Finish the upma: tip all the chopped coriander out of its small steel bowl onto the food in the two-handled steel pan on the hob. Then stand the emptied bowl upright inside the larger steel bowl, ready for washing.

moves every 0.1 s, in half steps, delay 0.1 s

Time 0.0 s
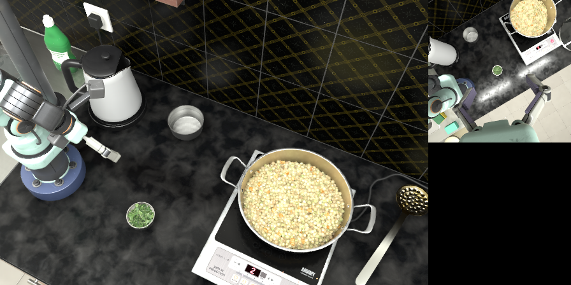C558 R442680360534592520572489431092e367647381

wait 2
R502502499497500499500
R504506495493502499500
R509512491487504500500
R510520485482506501500
R515528481478506501500e515488540
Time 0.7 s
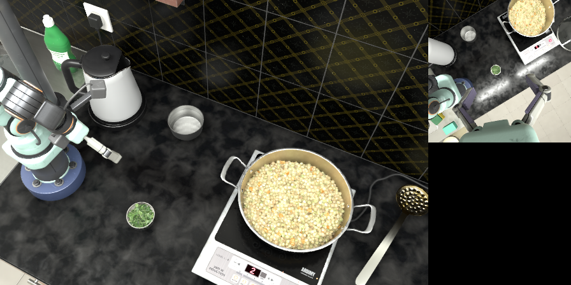C558 R443681360534592517571487431092e367647382

R517536477475506500500e521486548
R521546472473508501500e530484552
R522558470473508501500e541486551
R522572465476508502500e552488545
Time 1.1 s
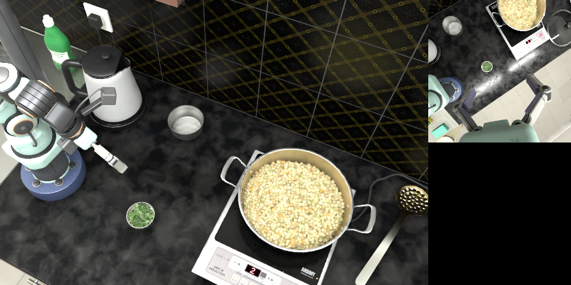C558 R445686356534594502568477431092e370644390

R518588463481506503500e561492537
R514604463488508504500e572496527
R506618465495508503500e578502514
R498628467503512501500e581506499
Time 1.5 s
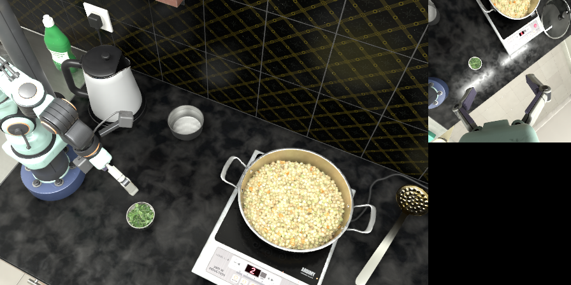C558 R449701350532594489566470431092e380643397

R488638474511512499500e581512481
R483644486519514494500e578518464
R479646502527516490500e575524450
R478640519533520485500e569530438
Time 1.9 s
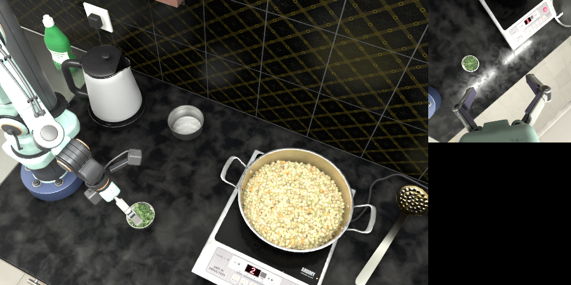C558 R448724345532594492561473425092e395645395

R479626529537526480500e558534426
R481610536540532476500e545538419
R482590537540536474500e530540416
R485572535538538473500e519540417
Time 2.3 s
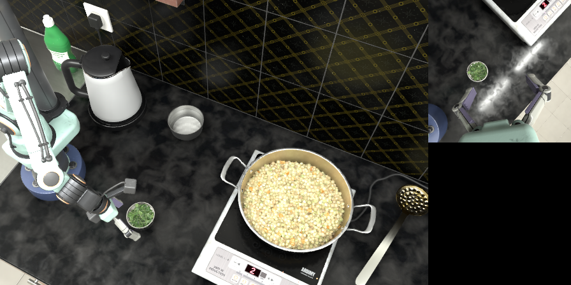C558 R445747349541591506547484413092e406650383

R489552531536538474500e508540423
R493538524531538477500e500536432
R493526517526534481500e494532442
R495518512521528484500
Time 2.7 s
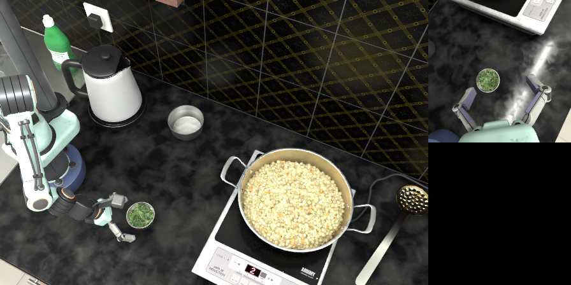C558 R442758355557581514524499403092e408657370

R498510508517522489500
R498506505510514493500
R499502503
hold
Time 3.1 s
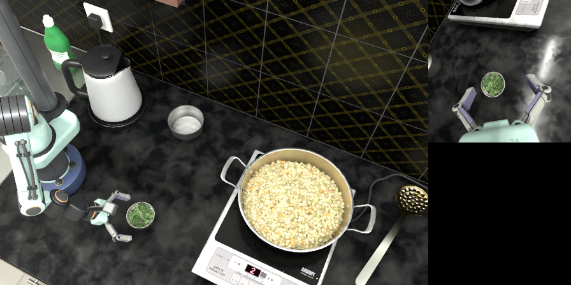C558 R442760356565575513510509401092e407661363

hold
R500510500500500500460
R501522502500500500460
R503532501500500500460
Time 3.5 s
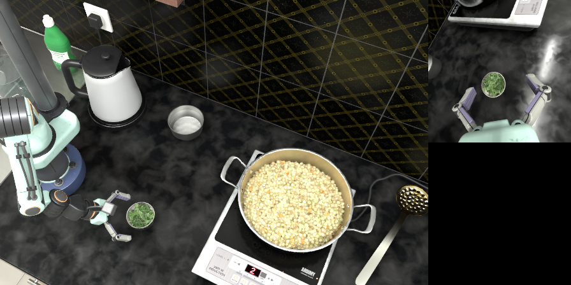C558 R442761357566574513509509401092e407661362

R503536501500500500460
R503536501500500500460
R504536503500500500465
R505536502
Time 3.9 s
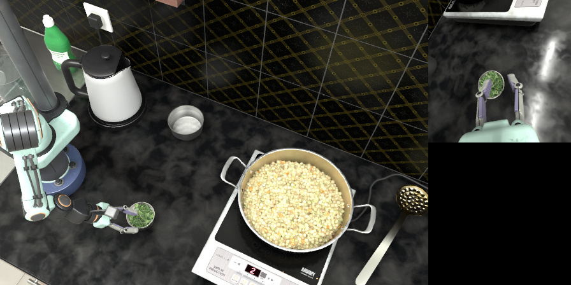C558 R442767357566574513509509401027e410667358

R505534502
R507534501
R507530501
R505524497
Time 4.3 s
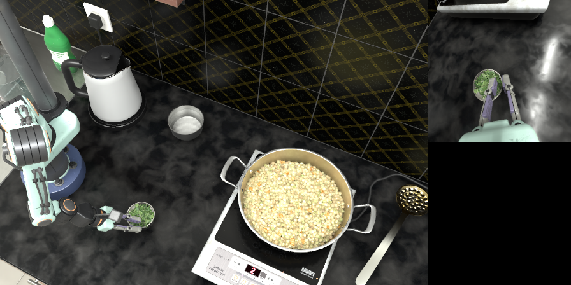C558 R443773357566574513509509401012e413673354

R503516494
R502514495
R502514499
R501512502
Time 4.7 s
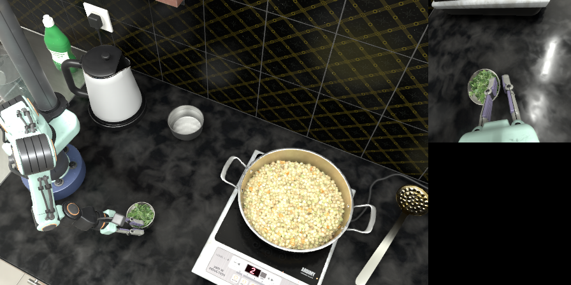C558 R444776356566574513509509401012e414676352

hold
hold
R500500500500500500488
hold
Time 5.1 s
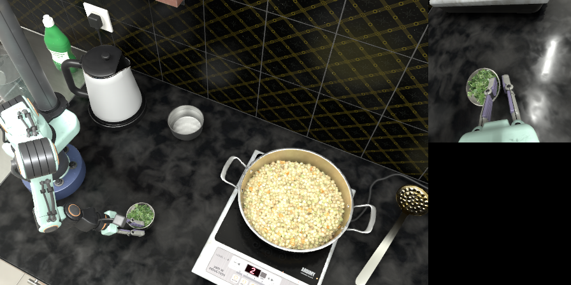C558 R444778357566574513509509401012e415678351

hold
hold
hold
hold
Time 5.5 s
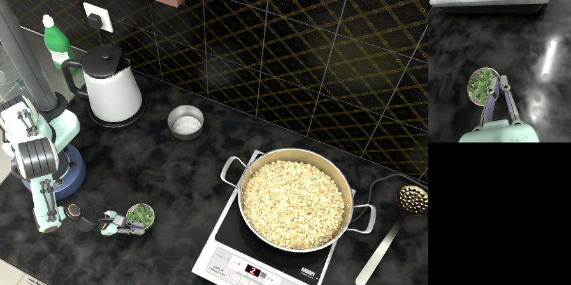C558 R444778357566574513509509401003e415678351

R500498500
R500488500
R500476500
R503458501
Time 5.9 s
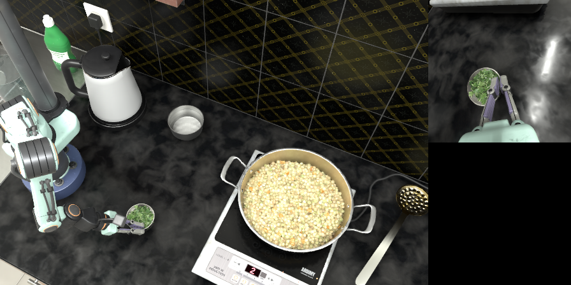C558 R444777357566574513509509401003e415677351

R503446501
R503442501
R503450501
R504468500
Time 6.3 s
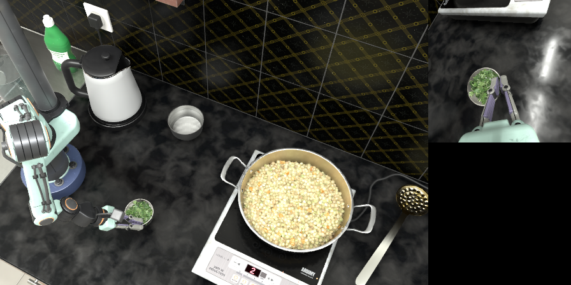C558 R444769357566574513509509401003e412669357

hold
hold
hold
R504486500
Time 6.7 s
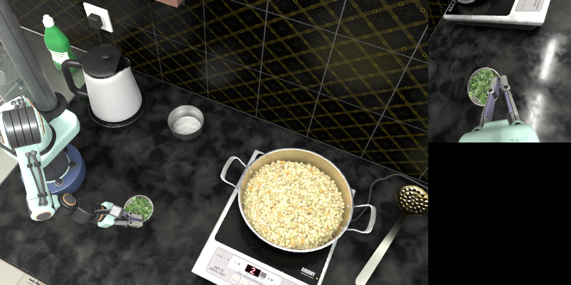C558 R445765357566574513509509401003e411665360

R513472500500498500500
R531446499500496500500
R548426497500494500500
R569412497500488500500
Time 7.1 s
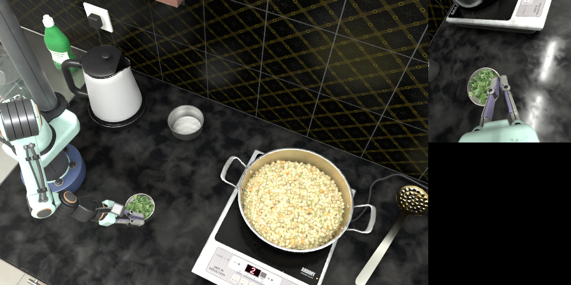C558 R447761357566574513510509401003e410662363

R587408496500484500500
R605414496500480500500
R615422495500478500500
R622436495499478498500
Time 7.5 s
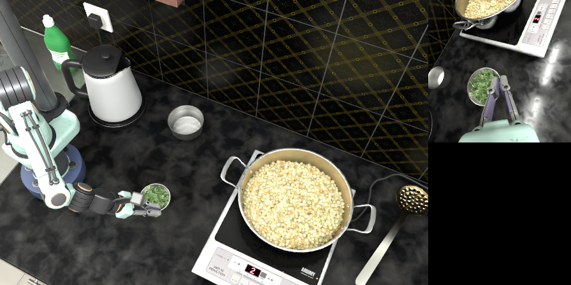C558 R461746356564575519519509402003e408654374

R628446497499480498500
R632460497499482498500
R634468496500484500500
R636478495500488500500
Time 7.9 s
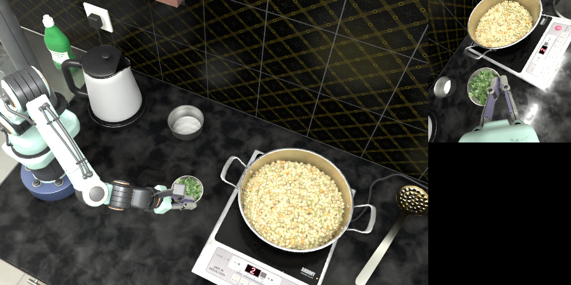C558 R483736355561575527531508405003e414658374

R633484494499492498500
R622490495496494497500
R606492495489496497500
R589492497477494494500
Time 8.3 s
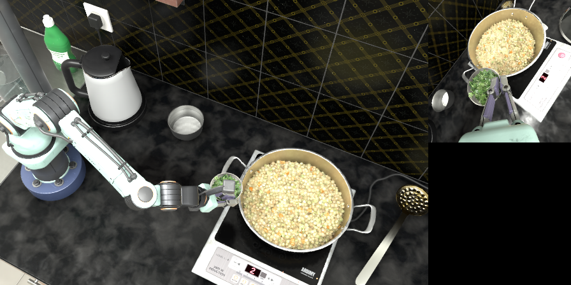C558 R505733355559575530537508407003e425669369

R577488499465492489500
R566488501458490489500
R562486501455490488500
R556488504453490489500
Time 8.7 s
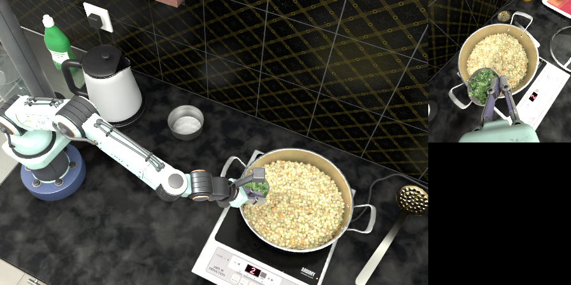C558 R520731355561576520541490409003e432675372

R555488505453490489500e531510554
R551490506453490489500
R549490507453490489500
R545492508453490489500
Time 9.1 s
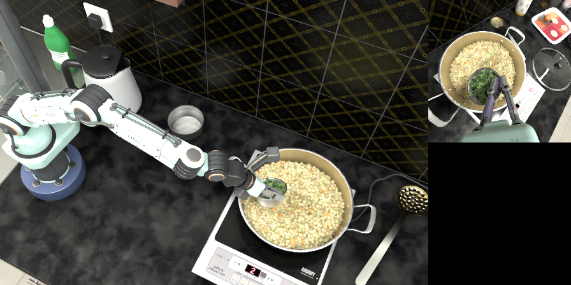C558 R529729356566575502545463419003e437677381

R541496509454490491500
R537498510456490490500
R535500511456490490500
R531500511453488489500
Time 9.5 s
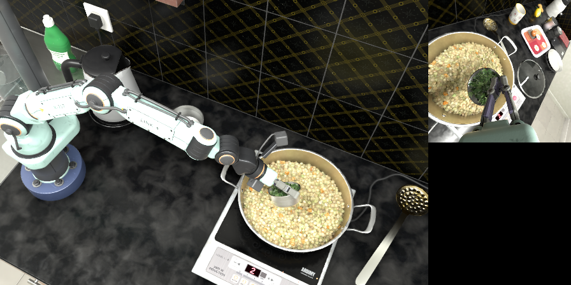C558 R537728357571570487547440435003e441679389

R529502512453488489500
R525504512453490489500
R523504513456490490500
R518504513454490491500
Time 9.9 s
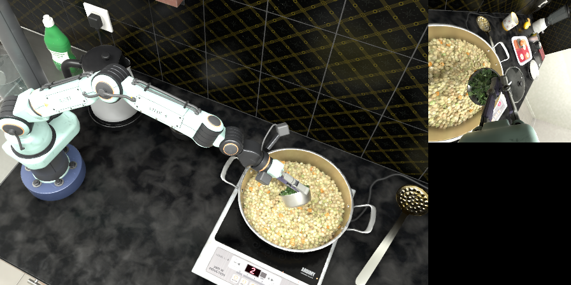C558 R542728359576559474546422457003e444681397

R517504514454490491500
R512504514453490489500e511524551
R509504513455490488500e511526549
R505502513455490488500
